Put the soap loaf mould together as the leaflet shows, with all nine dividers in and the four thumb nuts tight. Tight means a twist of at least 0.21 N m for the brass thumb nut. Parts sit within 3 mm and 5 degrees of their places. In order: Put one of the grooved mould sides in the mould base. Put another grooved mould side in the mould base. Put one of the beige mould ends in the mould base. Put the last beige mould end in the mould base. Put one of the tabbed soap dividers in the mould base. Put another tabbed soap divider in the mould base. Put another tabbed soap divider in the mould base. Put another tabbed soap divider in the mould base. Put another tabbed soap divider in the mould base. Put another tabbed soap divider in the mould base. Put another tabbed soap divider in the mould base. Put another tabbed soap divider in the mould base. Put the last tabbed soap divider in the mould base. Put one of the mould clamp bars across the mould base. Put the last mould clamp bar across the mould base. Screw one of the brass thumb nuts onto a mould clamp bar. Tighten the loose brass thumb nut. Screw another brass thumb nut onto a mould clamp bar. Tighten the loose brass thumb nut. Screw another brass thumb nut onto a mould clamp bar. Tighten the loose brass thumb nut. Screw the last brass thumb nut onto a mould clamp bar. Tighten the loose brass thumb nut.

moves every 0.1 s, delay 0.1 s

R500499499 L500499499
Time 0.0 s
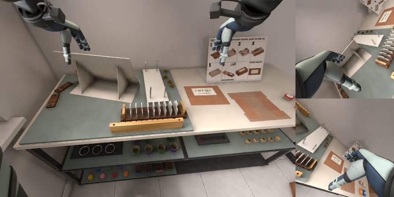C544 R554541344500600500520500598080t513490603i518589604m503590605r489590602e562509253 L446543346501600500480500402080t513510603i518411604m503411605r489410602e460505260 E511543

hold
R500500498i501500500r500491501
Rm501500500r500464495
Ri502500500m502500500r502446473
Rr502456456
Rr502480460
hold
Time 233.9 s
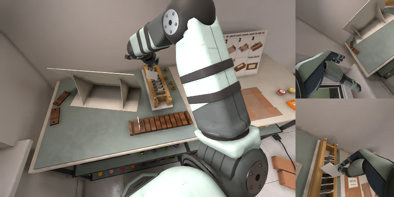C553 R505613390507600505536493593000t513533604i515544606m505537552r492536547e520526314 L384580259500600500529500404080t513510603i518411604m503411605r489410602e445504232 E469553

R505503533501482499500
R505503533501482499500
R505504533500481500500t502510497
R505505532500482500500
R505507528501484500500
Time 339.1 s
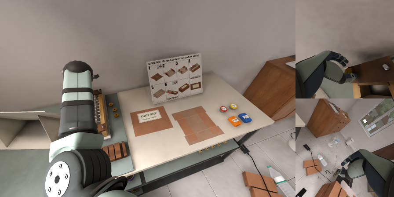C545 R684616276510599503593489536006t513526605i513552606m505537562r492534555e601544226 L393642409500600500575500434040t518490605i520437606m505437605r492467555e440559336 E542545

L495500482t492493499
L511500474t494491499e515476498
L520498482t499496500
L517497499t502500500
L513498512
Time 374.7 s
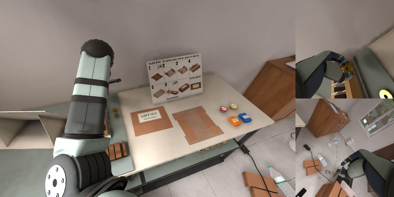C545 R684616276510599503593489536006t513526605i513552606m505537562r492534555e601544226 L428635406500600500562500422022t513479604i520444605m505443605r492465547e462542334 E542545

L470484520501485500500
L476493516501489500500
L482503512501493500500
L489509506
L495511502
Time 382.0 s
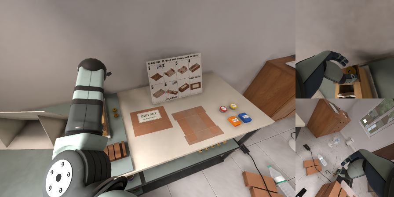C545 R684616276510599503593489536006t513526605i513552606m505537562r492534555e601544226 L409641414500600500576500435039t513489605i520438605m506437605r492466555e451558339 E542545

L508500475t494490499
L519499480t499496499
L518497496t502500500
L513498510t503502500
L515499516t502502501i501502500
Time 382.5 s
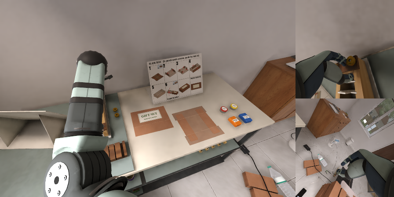C545 R684616276510599503593489535006t513526605i513552606m505537562r492534555e602544227 L415641410499600500576500435035t511483604i519433605m506437605r492466555e456553338 E542545

L518499516i501505500
L519498513i501507500
L509498514
L488499517i500501500m500507499
L475499511i500499500
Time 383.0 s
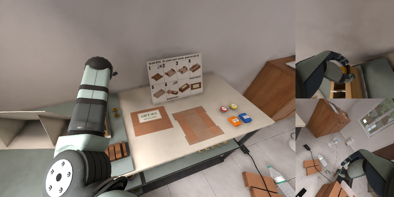C545 R684616276510599503593489536006t513526605i513552606m505537562r492534555e601544226 L418641419500600500576500435034t512484605i520438605m505436605r492466555e456561340 E542545

L480500498m500501500
L488499489
L491498485m500499500
L488499485
L485500487t492496499
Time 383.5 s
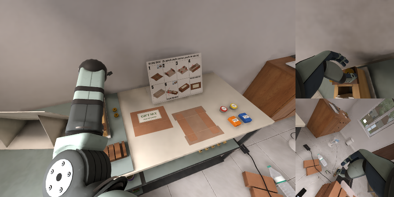C545 R684616276510599503593489536006t513526605i513552606m505537562r492534555e601544226 L412641416501600500576500434039t518489605i520437605m505437605r492466555e452559339 E542545

L491500483t492493499
L507500475t493490498
L519499479t498495499
L518497496t501500500
L514498510t503502501
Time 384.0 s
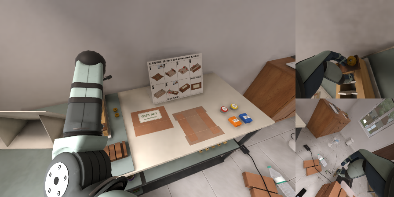C545 R684616276510599503593489535006t513526605i513552606m505537562r492534555e602544226 L415641409500600500576500435035t511483604i519433606m505437605r492466555e455552337 E542545

L515499516
L517499516i501506499
L519499513
L509499513i500505500m501504500
L488499517i500500501m501507499
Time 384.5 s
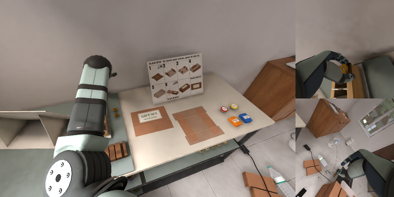C545 R684616276510599503593489536006t513526605i513552606m505537562r492534555e602544226 L421642416500600500576500435035t513484605i520438605m505434606r492466555e458558339 E542545

L475498511i500499500
L480499498m500501500
L489499489
L491499485
L488499485t494499500
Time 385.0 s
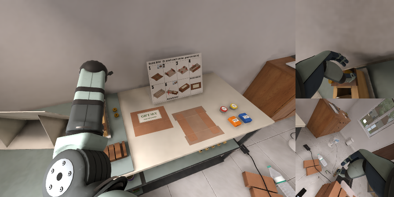C545 R684616276510599503593489536006t513526605i513552606m505537562r492534555e602544226 L413641417501600500575500434037t519487605i520437605m506437605r492466555e453560339 E542545

L484499487t492497500
L492500491t491494499
L509500496t493491499
L520499500t497493499
Lt500496499
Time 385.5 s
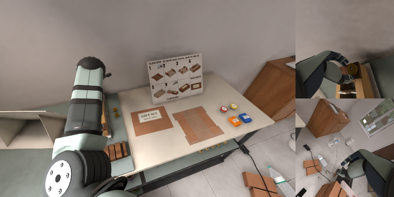C545 R684615276511599503593489535006t513526605i513552606m505537562r492534555e602544226 L415642414500600500576500435033t509483604i520437605m506437605r492466555e455557338 E542545

Lt503500500
Lt503502501
Lt503503501
L499499498
hold
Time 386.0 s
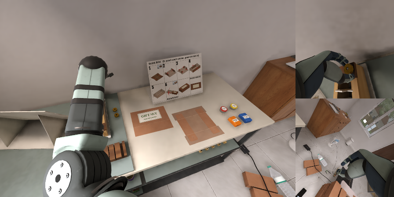C545 R684615276511599503593489536006t513526605i513552606m505537562r492534555e602544226 L415642414500600500576500435034t512484605i520437605m506437605r492466555e455557338 E542545

hold
hold
L500498484
L499498473e506480495
L502498484
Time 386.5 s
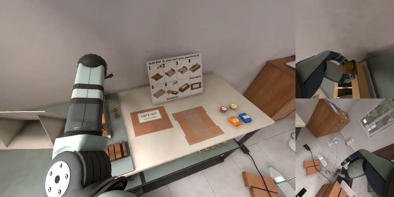C545 R684616276511599503593489536006t513526605i513552606m505537562r492534555e602544226 L415642409500600500576500435037t512484605i521432605m506437605r492466555e455552337 E542545

L507499502
L513499514i499507500
L516499516500501500500i500508500
L519499514i500509500
L518499513i500509499
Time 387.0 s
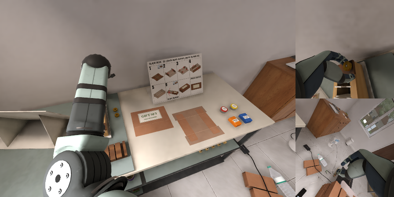C545 R684616276511599503593489536006t513526605i513552606m505537562r492534555e602544226 L420642414499600500576500435037t512484605i520439605m505431606r492466555e459556338 E542545

L500498516i500504500
L479498516i500498500m500507498
L476499505i500496500m500502499
L485500493
L492499487m500499500
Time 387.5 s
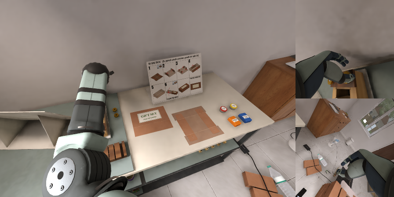C545 R684616276511599503593489536006t513526605i513552606m505537562r492534555e602544226 L414642419500600500575500434035t516486605i520438605m506438605r492466555e454562339 E542545

L490499485
L487499486t494497499
L486500486t492495499
L499500479t492492498
L515500474t495491498
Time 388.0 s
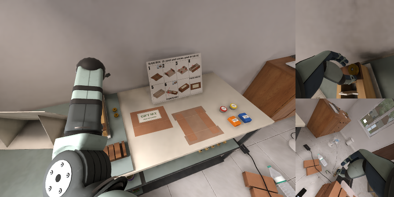C545 R684616276511599503593489536006t513526605i513552606m505537562r492534555e602544226 L411642411500600500576500435035t511485604i520437605m506437605r492466555e453556338 E542545

L520498487t500498500
L515497504t502501501
L514498515t503502501
L516499517i501505500
L518499515i501508500
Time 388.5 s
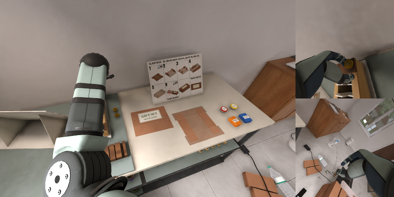C545 R684616276511599503593489536006t513526605i513552606m505537562r492534555e602544226 L418642412499600500576501435037t512484604i520433605m505435605r492466555e458555338 E542545

L517499513i501507500
L500499515i500502500m500506500
L480498516i500499500m500507499
L475499505m500502500
L484499492
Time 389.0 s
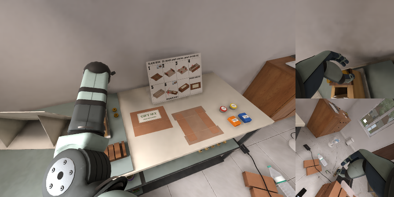C545 R684616276510599503593489536006t513526605i513552606m505537562r492534555e601544226 L415642419500600500576500435033t513484604i520438605m505438605r492466555e454563340 E542545

L491499486m500499500
L490499485
L487499486t493498500
L486500486t492496500
L499500479t492493499
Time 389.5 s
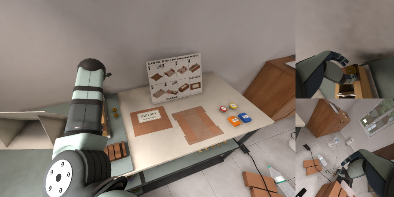C545 R684616276510599503593489536006t513526605i513552606m505537562r492534555e601544226 L410642413500600500576500435037t512487605i520437605m505437605r492466555e451558338 E542545

L515500475t495492499
L520498487t501498500
L515497504t503501500
L514498515
L516499517i501505499
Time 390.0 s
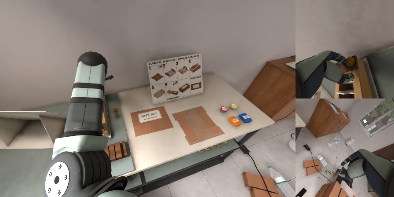C545 R684616276511599503593489535006t513526605i513552606m505537562r492534555e602544226 L416642411499600500576501435037t512484604i519431606m505437605r492466555e456554338 E542545

L518499514i501508499
L517499512i500507499
L500499515i500503500m501507499
L480498516i500499500m501508499
L475499506m500503500
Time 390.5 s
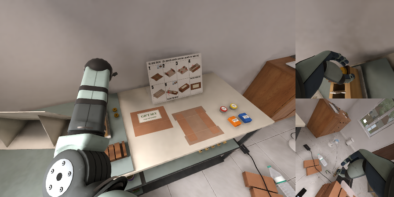C545 R684616276510599503593489536006t513526605i513552606m505537562r492534555e601544226 L417642419500600500576500435033t512484604i520439605m506437605r492466555e455562340 E542545

L484499493m499500500
L491499486m500499500
L490499485
L487499486t494498500m500499500
L487500488t493495500
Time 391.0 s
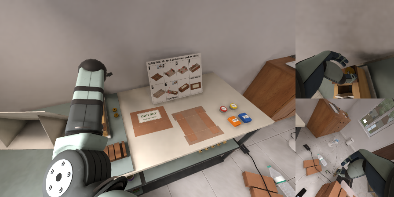C545 R684616276510599503593489536006t513526605i513552606m505537562r492534555e601544226 L411642415500600500575500434040t517490605i520437605m506437605r492466555e451559339 E542545

L500500493t492493499
L516499499t495492499
L519498501t500497500
Lt503500500
hold
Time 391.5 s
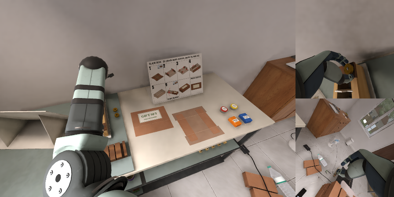C545 R684616276510599503593489536006t513526605i513552606m505537562r492534555e601544226 L415642414500600500575500434033t511483604i520437605m505437605r492466555e455557338 E542545

hold
Lt501501500
hold
hold
hold
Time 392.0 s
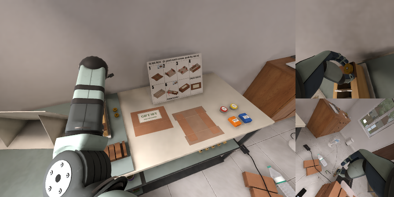C545 R684616276511599503593489535006t513526605i513552606m505537562r492534555e602544226 L415642414500600500576500434034t512484604i520437605m505437605r492466555e455557338 E542545

L499499484
L497499474
L501498484
L506499502i499505500
L512499513i499506500
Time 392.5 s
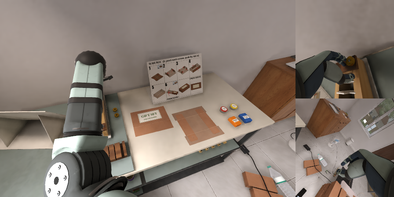C545 R684616276511599504593489535006t513526605i513552606m505537562r492534555e602544226 L415642409499600500576501435037t512484604i520432605m505437605r492466555e455553338 E542545

L516499516i500507500
L519499515i500508499
L517499513i500508499
L498499515i500503500m501507499
L479499515i500498500m501507499
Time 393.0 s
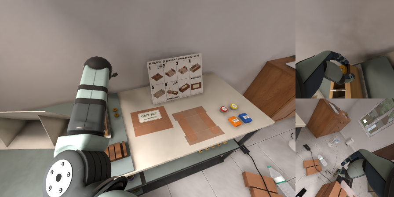C545 R684616276510599503593489536006t513526605i513552606m505537562r492534555e601544226 L418642418499600500576500435033t512484604i520440605m505437605r492466555e456560339 E542545

L475499504m500502500
L485499493i500497500m500499500
L491498487
L490498485
L486499486t493497500
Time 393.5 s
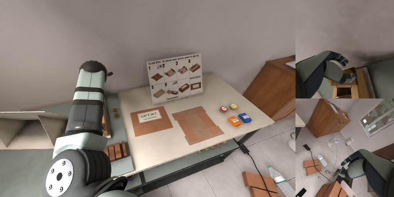C545 R684616276510599503593489536006t513526605i513552606m505537562r492534555e601544226 L412642416500600500575500434039t518489605i520437605m505437605r492466555e452560339 E542545

L486500486t491494500
L499500479t491491499e507485498
L515500475t495491499
L520498487t501498500
L515497504t503501500
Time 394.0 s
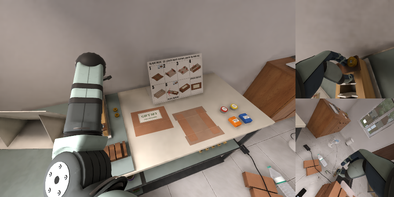C545 R684616276511599503593489535006t513526605i513552606m505537562r492534555e602544226 L415643408500600500576500435033t509482604i519436605m505437605r492466555e455552337 E542545

L513499514
L515499516i501504500
L518499514t501501500i501507500
L517498513i501507500
L499499515i500502500m500506500
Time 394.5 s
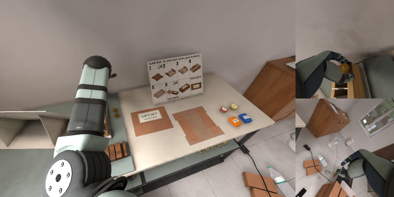C545 R684616276510599503593489536006t513526605i513552606m505537562r492534555e602544226 L421643416500600500576500434035t512484604i520439605m505434605r492466555e458558339 E542545

L479499516i500499500m500507499
L475499505m500502500
L484499492
L491498486m500499500
L490498485t496499500
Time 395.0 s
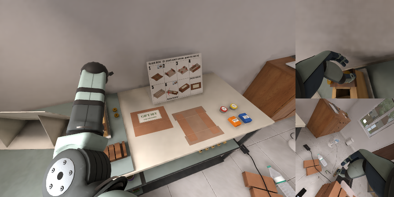C545 R684616276511599503593489536006t513526605i513552606m505537562r492534555e602544226 L414643417500600500575500434036t518486604i520437605m505438605r492466555e453561339 E542545

L487499486t493498500
L486500486t492495500
L498500479t492492499
L514500475t495491499
L520498487t500498500
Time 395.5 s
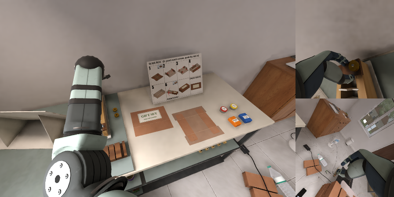C545 R684615276511599503593489536006t513526605i513552606m505537562r492534555e602544226 L413643409500600500576500434033t510483604i520437605m505437605r492466555e454553337 E542545

L515497504t502501500
L513499514t503502500
L515499516
L518499514i501507499
L517499513i500507499
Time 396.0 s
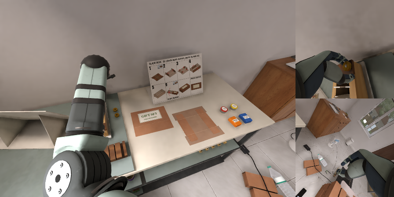C545 R684616276511599503593489536006t513526605i513552606m505537562r492534555e602544226 L420643414499600500576500435038t512484604i520436605m505432606r492466555e458557339 E542545

L499499515i500502500m501506499
L479498516i500499500m501507499
L475499505m500502500
L485499492m499500500
L491498486m500499500
